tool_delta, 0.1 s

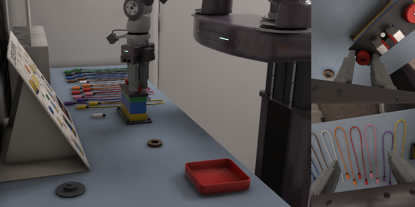R -56 205 1492, 0 100 0, 33 0 -94, 94. L -47 301 1150, 0 100 0, 63 0 78, 32. Base. Camera 1264, 0 29 96, 100 -1 0

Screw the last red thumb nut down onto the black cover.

R500500500 L500500500500500500492 B500500500
